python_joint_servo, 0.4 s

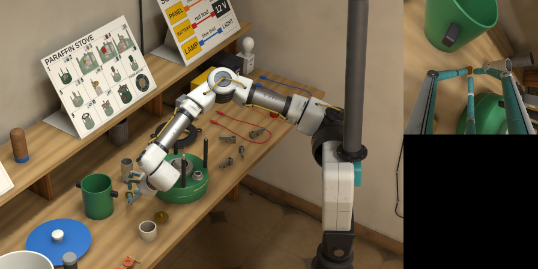R joints 112 11 -123 81 -112 81 -3, 720 -116 42, 51 -48 -71, -33 -88 35, 15, tips 0 -15 198, 12 7 198, -12 7 198. Torso joints 260. Base. Camera 250 1509 1534, 11 -80 -59, -99 -15 2
arm.servo_j([1.960, 0.196, -2.139, 1.406, -1.958, 1.408, -0.060])
arm.gripper.move(0.015)
arm.move_thumb(0.000, -0.015, 0.198)
arm.move_index(0.012, 0.007, 0.198)
arm.move_middle(-0.012, 0.007, 0.198)
torso.move(0.260)
base.move(0.000, 0.000, 0.000)

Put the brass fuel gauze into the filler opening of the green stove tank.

arm.servo_j([1.906, 0.003, -2.259, 1.422, -2.139, 1.578, 0.199])
arm.gripper.move(0.011)
arm.move_thumb(0.000, -0.012, 0.198)
arm.move_index(0.008, 0.004, 0.197)
arm.move_middle(-0.008, 0.005, 0.197)
